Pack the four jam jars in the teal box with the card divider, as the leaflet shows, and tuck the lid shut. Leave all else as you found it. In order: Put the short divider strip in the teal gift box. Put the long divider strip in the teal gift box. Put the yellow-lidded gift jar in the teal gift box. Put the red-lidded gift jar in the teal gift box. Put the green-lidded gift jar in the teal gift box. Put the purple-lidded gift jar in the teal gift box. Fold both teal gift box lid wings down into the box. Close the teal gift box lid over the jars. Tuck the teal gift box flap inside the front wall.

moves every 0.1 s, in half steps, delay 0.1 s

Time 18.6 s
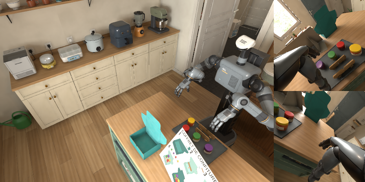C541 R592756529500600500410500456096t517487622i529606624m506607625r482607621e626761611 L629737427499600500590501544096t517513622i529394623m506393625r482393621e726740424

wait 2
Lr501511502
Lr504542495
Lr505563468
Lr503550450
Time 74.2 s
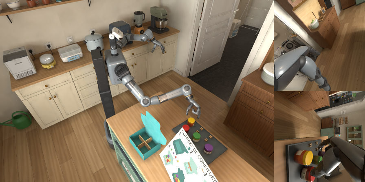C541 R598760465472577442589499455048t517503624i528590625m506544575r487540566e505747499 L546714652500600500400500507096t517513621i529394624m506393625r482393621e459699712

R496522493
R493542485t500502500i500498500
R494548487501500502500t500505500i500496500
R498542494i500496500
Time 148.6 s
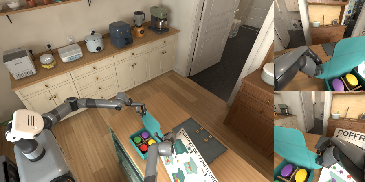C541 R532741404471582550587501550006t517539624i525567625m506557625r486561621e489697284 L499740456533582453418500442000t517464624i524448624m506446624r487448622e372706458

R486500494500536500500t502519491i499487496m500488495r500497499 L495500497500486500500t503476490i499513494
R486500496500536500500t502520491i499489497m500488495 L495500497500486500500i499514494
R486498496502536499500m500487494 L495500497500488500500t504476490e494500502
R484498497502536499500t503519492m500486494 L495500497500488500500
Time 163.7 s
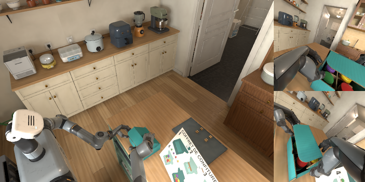C541 R503750400501599511524489596076t518501624i528596625m506591624r483591621e491683285 L469758429584553491482512402029t517477623i525432624m506430624r485430621e341733444

R491494499471510522500t499497500m500504500e509474543 L473490548e465496494
R489496499472514519500i500498500 L488492548i500499500e473486506
R485496505479524513500 L496490547499500498500e480486504
R481498506485532507500i500496500 L496492547e480492498
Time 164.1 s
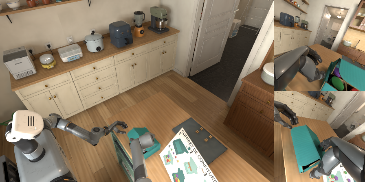C541 R501748399487599492534512593084t517498624i528600624m506596625r483596621e492678293 L464755439584553491482513402030t517477623i526430624m506430624r485430621e333731444

R476500505489534504500i500496501 L493492544e484492501
R477502507492536500500t500502500i499495501m500498500r500498500 L493488546
R478506509498536494500t500505501 L493490546
R478506511503534489500t500514501i499490501m500496500 L495492539
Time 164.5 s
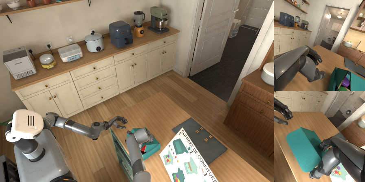C541 R497749400482598489557519580081t517499624i528597625m506595625r483595621e493679297 L463754449584553491482512402030t517477623i526430624m506430624r485430621e330728445

R478506511502534487500t501523500i499486501m500493500 L496496522
R482506510502528487500t500496499i500499500m500501500 L498498507
R487504506501516491500m500502500
Rm500503500
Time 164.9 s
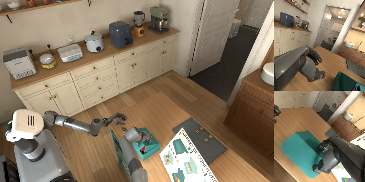C541 R493750402489599493575512565067t517509624i528591625m506592625r483594621e493681301 L462753454584553491482512402030t517477623i526430624m506430624r485430621e329727446

Ri500502499
hold
Ri500501500
hold
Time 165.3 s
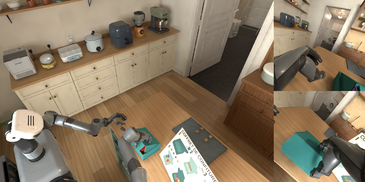C541 R493750403490599493575512565078t517500624i528595625m506594625r483594621e493682301 L462753454584553491482512402030t517477623i526430624m506430624r485430621e329727446

R500502500i500499500 L500500500
Ri500499500
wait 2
R499504503503504497500t500504500i499494500m500496500r500495500
R497504505506510492500t500505500m500495500r501494500
R496504508507512489500t500505500i499494500m500495500r501494500
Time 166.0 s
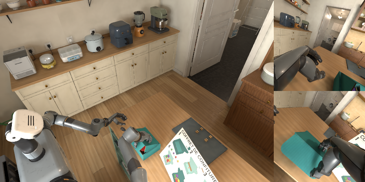C541 R493750403492600495577509563074t517502624i528592624m506593624r483591621e493683301 L462753454584553491482512402030t517477623i526430624m506430624r485430621e330727446

R496506508507510489500t500505500i499495500m500495500r500496500
R495506506507510489500m500499500r500496500 L500500500
R495506506507510487500t501506500i500497500
R497508505510506484500t501507500i500495500m500498500r500497500
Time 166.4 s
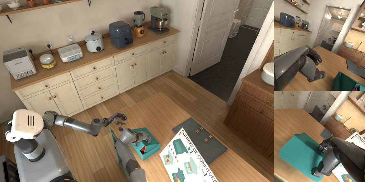C541 R493751405500600501583499556065t516506623i527587624m506589624r484586621e493686303 L463753453584553491482512402030t517477623i526430624m506430624r485430621e330727446

R499508504512502479500t501507500i500495500m500497500r500496500
R501510502514500477500t500506500i500495500m500496500r500495500
R500510500516500476500t500506500i500495500m500496500r500495500e498518494
R500510500516498478500t500506500i500495500e497520497
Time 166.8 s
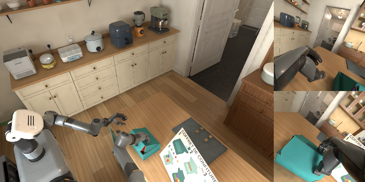C541 R493753405515598510582482554056t516511623i527583624m506585625r484581621e493690303 L463753453584553491482512402030t517477623i526430624m506430624r485430621e330727446

R503512501516498478500i500495500m500497500r500497500e497522497
R503512501514500479500t501505500i500495500m500497500r500497500
R503512501514500477500t501505500i500496500m500497500r500497500 L501500502
R500516500516500476500t501505500i500496500m500497500r500497500
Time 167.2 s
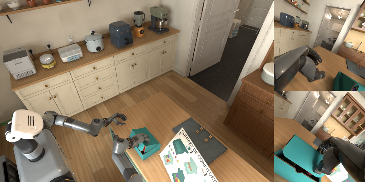C541 R494754406531593521578463551048t516515623i526578624m506582625r485577621e492695302 L462753453584553491482512402030t517477623i526430624m506430624r485430621e330727446

R497520499516500476500t501505500i500496500m500497500r500497500
R497520499513500481500t501505500i500496500m500497500r500497500
R495518497507500489500i500498500
R495514497t500501500i500500499m500501500r500501500
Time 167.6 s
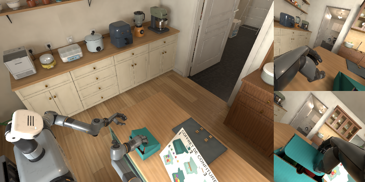C541 R493758406544585530571447546042t516518624i526575624m506578625r485574621e491701303 L463753454584553491482512402030t517477623i526430624m506430624r485430621e330727446

R495512497498500501500t500500499i500500499m500501500r500501500
R495514497t500499500i500501500m500502500r500501500
R494516495499500503500i500499501m500501500e501500502
R492516494497500505500t501500500i500500501m500501500
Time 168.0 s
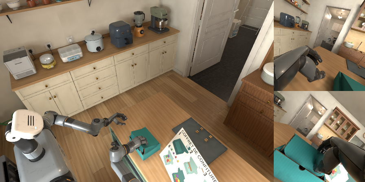C541 R492760405544585530571447546047t515516623i526578624m506579625r485575621e490702303 L463753454584553491482512402030t517477623i526430624m506430624r485430621e330727446

R489518493496500508500t501499500i500501500m500503500r500502500
R484524490493500511500t501492500i501508500m500509500r499510500
R484526490490500514500t500490500i501511499m500509500r499512500
R489530493491500513500t500492500i501509500m500507500r499513499
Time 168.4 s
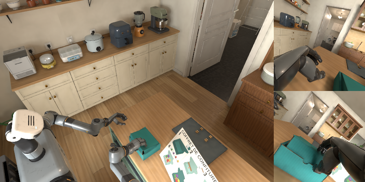C541 R489764403539588526574453548057t516512624i527585625m506586625r484582621e490703303 L463753454584553491482512402030t517477623i526430624m506430624r485430621e330727446

R494530495495500510500i501505500m500504500r500505500
R497526499i500501500r500500501
R500520500i500497500r500498500e499502504
R500512500r500498500
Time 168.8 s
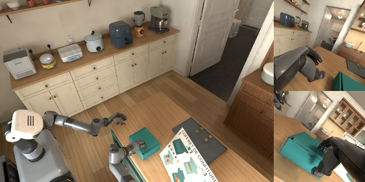C541 R487770402534591523576459550069t516506624i528591624m506592624r484589621e490704303 L462753454584553491482512402030t517477623i526430624m506430624r485430621e330727446

Rm500499500
Ri500498500
Rm500498500
Ri500497500m500497500
L500500500
R499498498t501496500i500501501m500501501r500504500 Lt500503500i500497500m500497500r500496500
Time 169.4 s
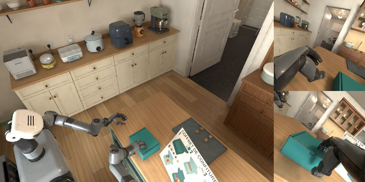C541 R487771402534591523576459550068t516506624i527589624m506592624r484588621e490704303 L463753454584553491482512402030t517477623i526430624m506430624r485430621e330727446

R498478492t501491500i501508501m500507501r499509500 Lt500509500i501491500m500491500r499491500
R502456487497500503500t500486499i501515499m500514500r499511500 Lt500514500i501486500m500486500r499487500
R530446474493500511500t500487499r499513500 Lt500517500i502484500m500484500r499485500
R562448462488500516500m500506499r499508500e509430441 Lt500518500i502483500m500483500r498483500
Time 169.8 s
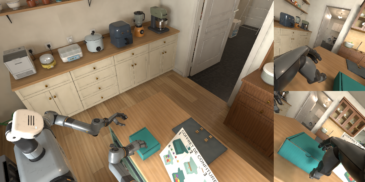C541 R489763399531593521578463551095t517492623i529602624m506604625r483601621e491699298 L462753454584553491482512402057t517490624i527416625m506416625r484416621e330727446

R579452457487500519500i500502500e504420432 Lt500518500i502483500m500483500r499485500
R583454456488500521500r500501500e496426440 Lt500515499m500485500r499487500
R581454456488500521500e491432444 Lr499491500e500498500
R575454460487500519500e488442454 Li500496500r499494499
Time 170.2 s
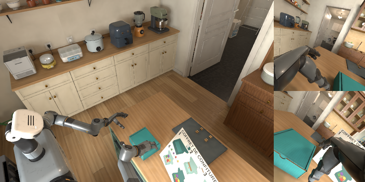C541 R506754389516598512582480554096t517489622i529605624m506605624r482605621e490683285 L463753454584553491482512402095t516510623i529399625m506397625r482398622e330726446

R547470475493500511500e492462473
Re498484492 Lm500499500
R502500499498502501500 Lr500499500
hold
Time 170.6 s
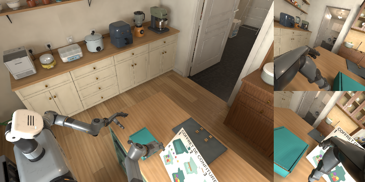C541 R512750386511599508583486555096t517489622i529604624m506605624r482605621e489678281 L463753454584553491482512402096t516511623i529396624m506395625r482395621e330726446

R500500500500500500500
hold
R500500500
hold
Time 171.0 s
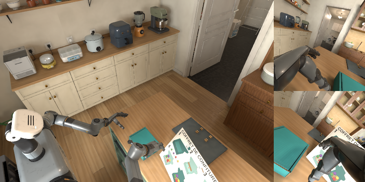C541 R512750386511599508583486555096t517489622i529604624m506605624r482605621e489678281 L463753454584553491482512402096t516511623i529396624m506395625r482395621e330726446

hold
hold
hold
hold
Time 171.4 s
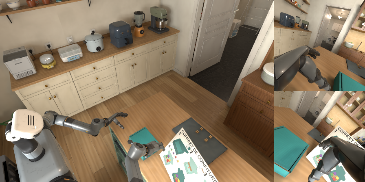C541 R512750386511599508583486555096t517489622i529604624m506605624r482605621e489678282 L463753454584553491482512402096t516511623i529396624m506395625r482395621e330726446

hold
hold
hold
hold
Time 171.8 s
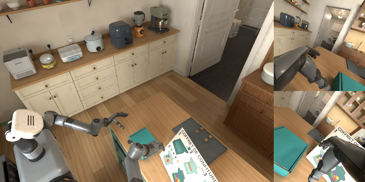C541 R512750386511599508583486555096t517489622i529604624m506605624r482605621e489678282 L463753454584553491482512402096t516511623i529396624m506395625r482395621e330726446

done
